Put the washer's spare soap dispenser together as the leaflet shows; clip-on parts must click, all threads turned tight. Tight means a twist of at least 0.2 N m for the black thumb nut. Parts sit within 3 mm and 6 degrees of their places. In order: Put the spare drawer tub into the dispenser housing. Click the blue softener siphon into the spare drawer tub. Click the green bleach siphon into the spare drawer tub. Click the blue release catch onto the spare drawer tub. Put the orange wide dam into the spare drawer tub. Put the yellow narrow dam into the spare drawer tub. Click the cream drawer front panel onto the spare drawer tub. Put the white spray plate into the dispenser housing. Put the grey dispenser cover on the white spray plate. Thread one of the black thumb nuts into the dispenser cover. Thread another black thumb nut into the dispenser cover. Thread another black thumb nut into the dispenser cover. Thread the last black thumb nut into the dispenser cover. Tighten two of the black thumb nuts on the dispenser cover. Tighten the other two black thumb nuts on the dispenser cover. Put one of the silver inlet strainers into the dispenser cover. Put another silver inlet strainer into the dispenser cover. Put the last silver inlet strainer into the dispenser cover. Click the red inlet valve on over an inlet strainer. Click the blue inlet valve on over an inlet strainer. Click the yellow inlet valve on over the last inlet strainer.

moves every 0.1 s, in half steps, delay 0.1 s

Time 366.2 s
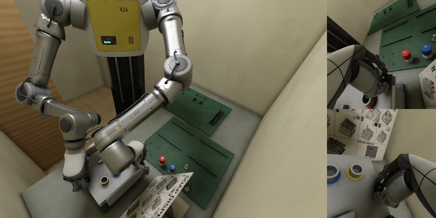C542 R436654313500600500506500400021t516533633i527570636m506570635r488547560e362611390 L486654333499600500476500403019t516466633i528428636m505434635r488454560e521566373

R503494503502490501500t499496500i499504500m500505500 L508494501500486500500t499504499i500496499m501496499r500500501
R503486503502474501500t499492500i499507499m500507500r500498505 L506486502500460500500t499508500i499494499m501492499r500502505e512494498
R502476501500462500500t499493501i499506499m500505500r500499505 L504476501500434500500t499508501i498496500m501491500r501503507e535488503
R500466500500460500500t499497501i500503500m500501500r501499506 L503468503500410500500t499504501i498500500m501494501r501502507e564488508
R501460503500468500500r501499505 L503462503500396500500m501499501r500501506e588486517
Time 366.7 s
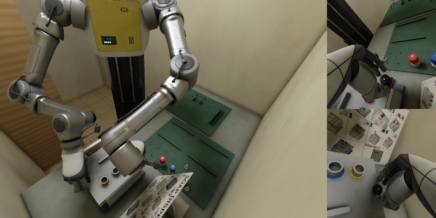C542 R436650313499600500529500404035t514525634i525577635m506576635r489546565e355606386 L487650333501600500519499402035t514474634i527423635m507423635r489456567e529563374

R502458505500482500500i500499500r500499505 L502458505499392502500m500501501r500500504e604482526
R502462505r500499504 L502460505500392504500e608484536
R503466503r500499502 L503464503500392504500e607484544
R501474503r500499501 L503474503501392503500e601482550
L501486503499392502500e590478550
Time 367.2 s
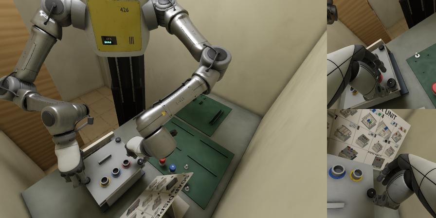C542 R436641313499600500536500407034t515526634i525576635m506576635r489544571e352601383 L487642333502600500592498460034t515474634i526424635m507424636r489456571e557557384

L501494503499400504500e570472540
L499496504499412504500
L499496504499422504500e537484525
L495498507499426504500e541534544
L494498509499426504500e536582557
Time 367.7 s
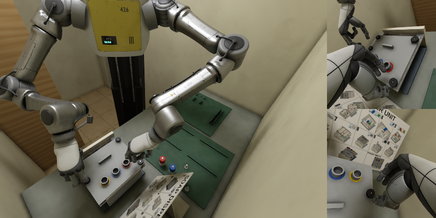C542 R436641313499600500536500407034t515526634i525576635m506576635r489543571e352601383 L487641333502600501593498537034t515474634i526424635m507424636r489456571e571554393

L497496507497424503500
L499496504497426503500
R499498502 L497498503497432503500
L497498503497454503500
L497498501
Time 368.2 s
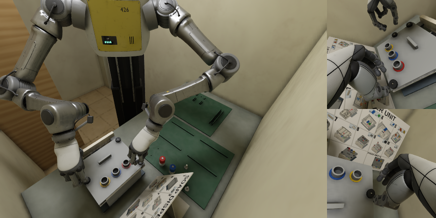C542 R436641313499600500536500407034t515526634i525576635m506576635r489543571e352601383 L487641334500600501557499582034t515474634i526424635m507424636r489456571e573576405

hold
hold
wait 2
L499498504
R497498501 L497498503
L497498503
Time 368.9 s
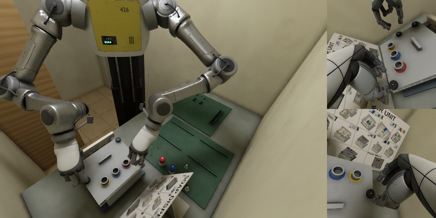C542 R436641313499600500536500407034t515526634i525576635m506576635r489543571e352601383 L487641333500600500556500583034t515474634i526424635m507424636r489456571e573577406

hold
hold
Lt500501501i500499501
Lt499506502i499491502m499508495
Lt497518502i496479502m499523479
Lt496528500i494471500m499525462
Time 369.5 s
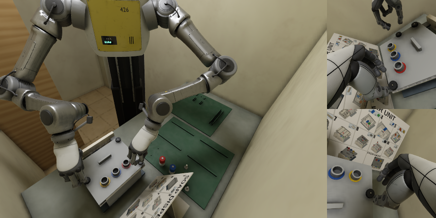C542 R436641313499600500536500407034t515526634i525576635m506576635r489543571e352601383 L487641333500600500556500583038t514479635i525418637m506430632r489456571e573577405

Lt496528497i494475497m500518458
Li498486497m500506471
Li496495498m501502489
Lm501500495
Lm501499496
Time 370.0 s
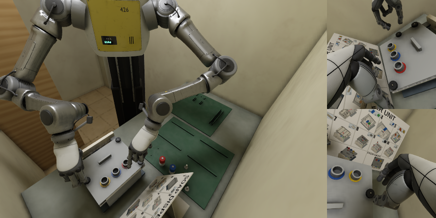C542 R436641313499600500536501407034t515526634i525576635m506576635r489543571e352601383 L487641333500600500556500583073t509510633i518388634m506454584r489456571e573577405

hold
Lm500500499
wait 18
Le496508500
Le489534513
Le482558525
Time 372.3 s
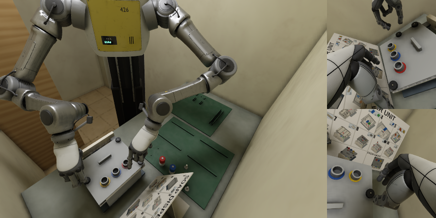C542 R436641313499600500536501407034t515526634i525576635m506576635r489543571e352601383 L487641333500600500556500583073t509510633i516388634m507453580r489456571e572580407

Le473568530
L499498504e468570532
Le465564529
hold
hold
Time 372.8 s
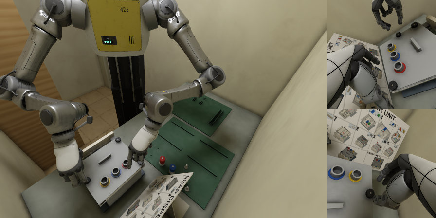C542 R436641313499600500536500407034t515526634i525576635m506576635r489543571e352601383 L487641334499600500556500583074t509510633i516388634m507453580r489456571e566595415

hold
hold
hold
hold
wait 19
R493484508 L509486504t501495501i500506501
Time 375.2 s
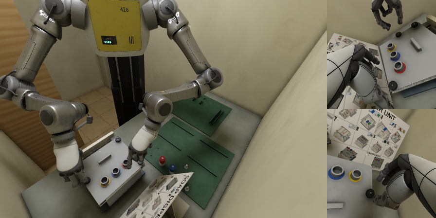C542 R436641313499600500536501407034t515526634i525576635m506576635r489543571e352601383 L487641333500600500556500583074t509510633i516388634m507453580r489456571e566595415

R478466517499500497500 L523470507500498500500t501491501i500510501
R444438538498492495500e429464517 L554444515t502489501i500511501
R412424560497482492500e386442539 L587428524501496498500t502490500i500510500
R386450578494466487500 L618444529501494498500t502490498i500510497
R374494586495452481500 L635480529500494500500t502490495i500510494
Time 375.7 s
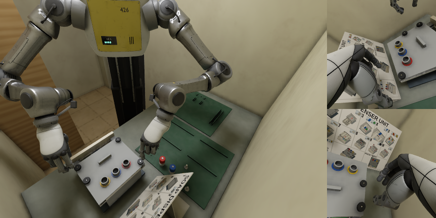C542 R419628324505600497548495413034t515526634i525576635m506576635r489543571e329591394 L504629337500600500553500585049t511494634i516406635m507453580r489456571e580585422

R378538581496446477500 L645528520500494500500t502490492i500509491
R396564567498452478500 L647568508501494498500t502491490i500509491
R426560540498468482500 L646598484501494498500t502491493i500509494
R458538518500484489500 L632608455t502491497i501509498
R483518506501494496500 L579612419500496500500t501493499i501510500
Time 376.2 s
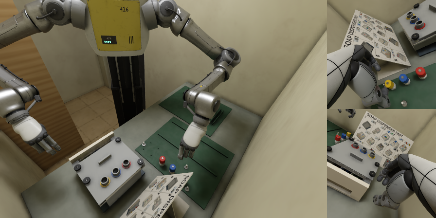C542 R397639338522598498574482435034t515526634i525576635m506575635r489543571e306569413 L541647336500600500549500587025t515478622i517422623m507453580r489456571e589580436

L524608396t501495500i501505500
L486598411t501496500i501505500
L474584440t501496500i501504500
L479556472t501496500i500504500
L490528492t501495500
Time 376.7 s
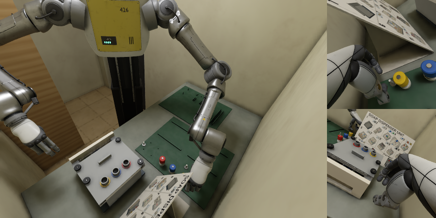C542 R396641338522598499574483435034t515526634i525576635m506575635r489543571e306568413 L542671316500600501548499588013t516471622i518430624m507453580r489456571e574590418

L497512501t500497499i500503499
Lt500493498i501508497m500500497r500500498
Lt500499500i500499500m500499500r500500501
Li500497501m500500501r500500501
Lm500500502
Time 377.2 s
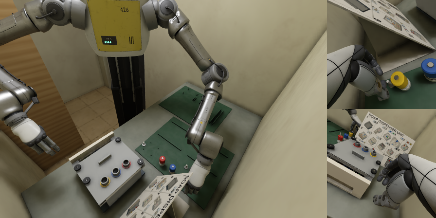C542 R396640338522598499574483435034t515526634i525576635m506575635r489543571e306568413 L542672316501600500548500588008t517466622i518432623m507453580r489457571e572591418

hold
R502498505
hold
hold
hold
L501504503498500499500
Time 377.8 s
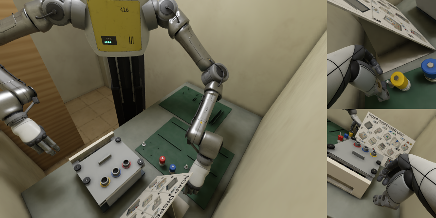C542 R396640338522598499574483435034t515526634i525576635m506575635r489543571e306568413 L542672316501600500548500588009t517467622i519431623m507453580r489456571e572591418

L503512503
L503524503
L501532503
L499528502
L499518502
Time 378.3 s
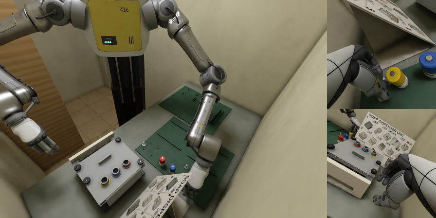C542 R396640338522598499574483435034t515526634i525576635m506575635r489543571e306568413 L542679316501600500548500588009t517467622i519431623m507453580r489456571e569594417

hold
hold
hold
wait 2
L502498501
hold
